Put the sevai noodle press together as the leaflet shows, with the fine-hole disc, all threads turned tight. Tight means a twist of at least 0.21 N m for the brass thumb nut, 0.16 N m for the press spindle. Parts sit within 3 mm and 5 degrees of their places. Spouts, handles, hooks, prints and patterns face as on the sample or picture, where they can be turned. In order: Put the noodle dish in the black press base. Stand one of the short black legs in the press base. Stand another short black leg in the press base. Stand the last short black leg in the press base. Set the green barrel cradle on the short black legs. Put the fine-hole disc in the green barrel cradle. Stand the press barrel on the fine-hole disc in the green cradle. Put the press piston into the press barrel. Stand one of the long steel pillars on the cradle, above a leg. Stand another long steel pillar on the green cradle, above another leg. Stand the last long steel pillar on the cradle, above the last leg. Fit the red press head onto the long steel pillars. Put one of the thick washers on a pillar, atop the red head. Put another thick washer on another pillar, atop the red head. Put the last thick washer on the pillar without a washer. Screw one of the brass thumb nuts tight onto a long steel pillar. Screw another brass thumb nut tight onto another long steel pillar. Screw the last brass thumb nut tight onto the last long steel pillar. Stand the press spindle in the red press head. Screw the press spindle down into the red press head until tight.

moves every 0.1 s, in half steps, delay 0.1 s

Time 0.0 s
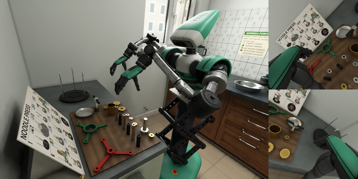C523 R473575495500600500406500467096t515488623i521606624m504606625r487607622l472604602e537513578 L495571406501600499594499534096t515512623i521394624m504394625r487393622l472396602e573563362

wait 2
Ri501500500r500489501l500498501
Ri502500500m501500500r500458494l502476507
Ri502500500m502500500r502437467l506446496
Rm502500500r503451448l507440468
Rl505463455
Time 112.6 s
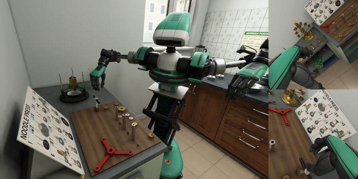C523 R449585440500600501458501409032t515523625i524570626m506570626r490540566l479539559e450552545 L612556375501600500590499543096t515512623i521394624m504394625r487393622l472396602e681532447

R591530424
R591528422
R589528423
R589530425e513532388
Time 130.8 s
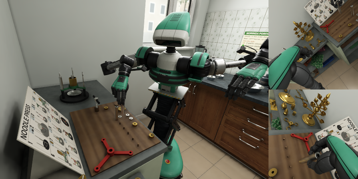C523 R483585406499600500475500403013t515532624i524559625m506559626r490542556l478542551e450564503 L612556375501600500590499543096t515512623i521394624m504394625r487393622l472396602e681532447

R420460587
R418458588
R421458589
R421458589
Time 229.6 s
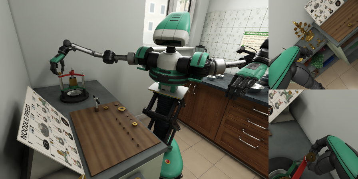C523 R363577486500600501456501410025t515528624i523568626m507566625r490541566l479539559e447552532 L612556375501600500590499543096t515512623i521394624m504394625r487393622l472396602e681532447

Rt502516495i499491498m500495498
Rt502518495i499490498m500493498l501500497
Rm500492498r500500497
Rt502518494i499489497l501501497
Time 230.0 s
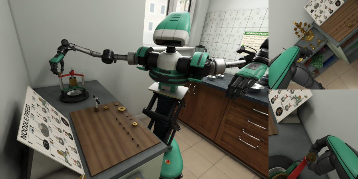C523 R363577486501600501465501406022t515529624i524566625m506566624r491540563l479539557e446550528 L612555375501600500590499543096t515512623i521394624m504394625r487393622l472396602e681532447

Rt501512497i499492498m500495499r499500497
R500500500500516500500i499493498r499500497l500500498
R501500502500548500500l500500498
R503500501500576500500t502510497i499494498m500496498r500501497l500500498
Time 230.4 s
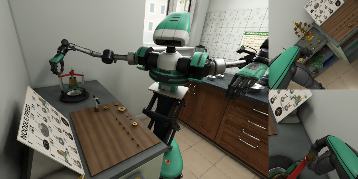C523 R363577486501600501462501408022t515529624i524566625m506566625r490540560l479540554e446551529 L612556375501600500590499543096t515512623i521394624m504394625r487393622l472396602e681532447

R502500499500596500500t502508498i499495499m500498499l500501498
R502500499500608500500t503508498m500496499
R501500497500614500500t503510498i498493499m500495499r500501499l500501499
R501500497500616500500t503511497i498492498l500501499e493502479
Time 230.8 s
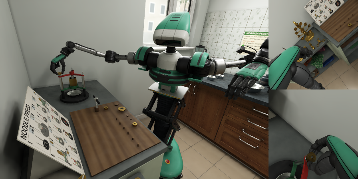C523 R363577486500600501411501455023t514529624i525567626m506566625r490541557l478541552e450553544 L612555375501600500590499543096t515512623i521394624m504394625r487393622l472396602e681532447

R499500498500616500500r500502499
R499500498500616500500t503510497i498493498
R499500498500618500500m500496498
R499500498500612500500t503508498i499495499m500497499
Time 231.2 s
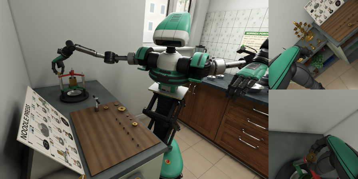C523 R363577486500600500405500531022t514528624i524566625m506565625r490543556l478542551e447555530 L612556375501600500590499543096t515512623i521394624m504394625r487393622l472396602e681532447

R501500497502576499500t501504500i500499500m500499500
R501500497502528499500t500501500i501501500m500501500
R500500500502466499500t500499500i500502500m500501500
R501500502499420498500t501498500i500502500m500502500
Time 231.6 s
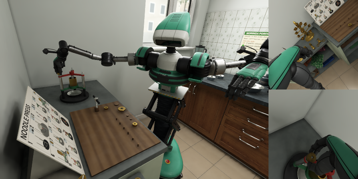C523 R363577485500600501425499566025t513528624i524567626m506567625r490543556l478542551e446555522 L612556375501600500590499543096t515512623i521394624m504394625r487393622l472396602e681532447

R502500504499394498500t501498500i500503500m500502500e512496610
R501498502500386500500t500498500m500503500
R501498502500384500500m500501500
R500498500500382500500i500501500m500501500r500499502l500499502
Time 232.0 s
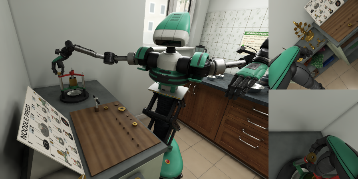C523 R363577486500600502400500501030t514525624i524570626m506570625r490543556l478542551e449554541 L612555375501600500590499543096t515512623i521394624m504394625r487393622l472396602e681532447

R498498501497384499500t500499500r500498506l500499503
R498498501497386499500t501502500i499497500m500498500r500497510l501498508
R497498503497396499500t501505500i499494500m500495500
R496498502498406501500
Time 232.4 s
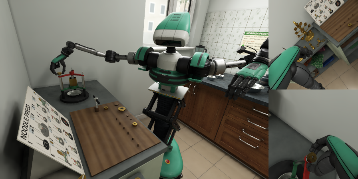C523 R363577486501600502428502430029t514525624i524569626m506569625r490540564l479539557e449553539 L612556375501600500590499543096t515512623i521394624m504394625r487393622l472396602e681532447

R498498501498422501500t501501500i500498499m500499500
R503498497498452501500t500507498i499495498m500498499r500501498l500500499
R502498499500492500500t500514496i499493498m500496498r500500497l500500497
R499500503503536501500t500511497i500496499m500497498r500500497l501500497
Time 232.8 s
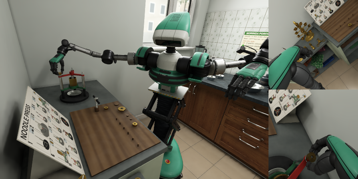C523 R363577486501600500465501406024t516527624i523566625m506566625r490540565l479539558e446551528 L612556375501600500590499543096t515512623i521394624m504394625r487393622l472396602e681532447

R499500503501570502500t500513496i500496499m500496498r500500497e516516587
R503500501500592500500t500511497r500500497l501501498
R502500499498606501500t500513497i499495499r500500497l500500498
R501500497500614500500t501514496i499493498m499493498r500500497l500500498
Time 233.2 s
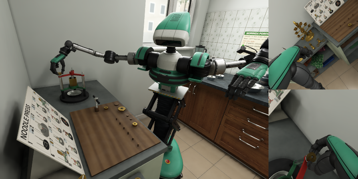C523 R363577486501600501425501434022t515529624i524566625m507567624r490540561l479540555e450553543 L612555375501600500590499543096t515512623i521394624m504394625r487393622l472396602e681532447

R501500497500616500500t502515495r500500497l500500498
R499500498500616500500t502516495i498492498m499491497l500501498
R497500499500616500500r500501498
R497500499500616500500t502515496m500492498l500501499
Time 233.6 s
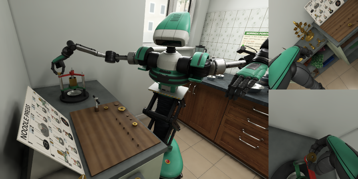C523 R363577485500600501400500506022t515529624i524565625m506566624r491540558l479540552e448555536 L612556375501600500590499543096t515512623i521394624m504394625r487393622l472396602e681532447

R498500501500616500500t502515496i499494499m500493498
R500500500502588499500t501507498i500497499m500497499
R502500499502544499500t500501500i500501500m500501500r500499501
R503500501502484499500t500499500i500502500m500501500e500496520
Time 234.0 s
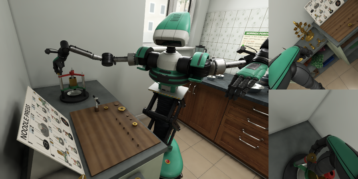C523 R363577485500600501426500567023t514528624i524565625m506566625r491541557l479541552e446555518 L612556375501600500590499543096t515512623i521394624m504394625r487393622l472396602e681532447

R501500502500432500500i500502500m500502500
R502500504500400500500t501498500i500502500m500502500
R502500504499386498500i500502500
R501498502499382498500
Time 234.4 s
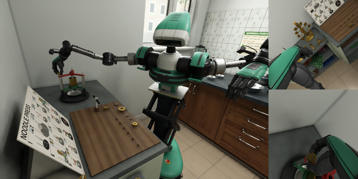C523 R363577486500600501404500527028t515526624i524567625m506568625r491540558l479541552e448555535 L612556375501600500590499543096t515512623i521394624m504394625r487393622l472396602e681532447

R500498500499382498500
R502498499498382501500t500499500l500499501
R500498500498384501500t500501500i500501500r500500504l500499505
R498496501496392502500t500504500i500496500m500496500r499500508l500498508
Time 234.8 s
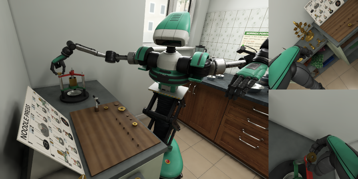C523 R364577486501600502409502459029t515525624i524568625m506569625r491540558l479541552e450553543 L612556375501600500590499543096t515512623i521394624m504394625r487393622l472396602e681532447

R496498502496402500500i500501500
R498498501498414501500t500501500i500501500m500499500
R501500497500442500500t500506498i499497499m500499499r500501500l501500500
R503498497500478500500t501514496i499492499m500495498r500500497l501500497
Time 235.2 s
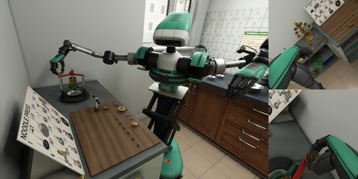C523 R363577486501600501455501411026t515527624i524569625m506566625r490540566l478539560e447553532 L612556375501600500590499543096t515512623i521394624m504394625r487393622l472396602e681532447

R501500502500526500500t502522493i499489498m500491497e504510540
R501498502501562502500m500492497r500500497
R502500499501586502500t502519495m500493498r500500497l501501497
R501500497500602500500
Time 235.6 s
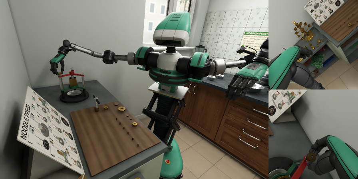C523 R363577486500600501442501419021t514530624i524566625m506565624r490540562l479539557e449553540 L612556375501600500590499543096t515512623i521394624m504394625r487393622l472396602e681532447

R501500497500610500500t503516496i499492498m500494498r500500497l501501498
R501500497500616500500t503513496i499493498m500495498r500501497l500500498
R501500497498616501500t503511497i499495499m500496499l500500498
R498500496498618501500t502509498m500497499r500501498l500500498
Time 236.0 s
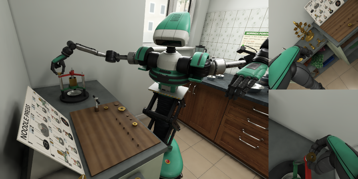C523 R363577486500600501404501471021t514530624i524566625m506565625r490540559l479540554e450553543 L612556375501600500590499543096t515512623i521394624m504394625r487393622l472396602e681532447

R498500496500616500500i499496499r500501498l500501498
R499500498501618497500t502508498e485502384
R499500498501600497500t502505499i500498500m500499500
R499500498502558499500t501501500i500499500m500499500r500500501l500499501
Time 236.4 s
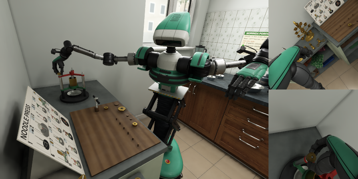C523 R364577486500600500417500556022t514528624i524566625m506565625r490541557l479541551e446555522 L612556375501600500590499543096t515512623i521394624m504394625r487393622l472396602e681532447

R500500500502502499500t501500500i500501500m500501500
R501500502502446499500t501499500i500502500m500501500
R501502502500408500500t501498500i500503500m500502500
R501500502500390500500t500498500i500503500m500503500
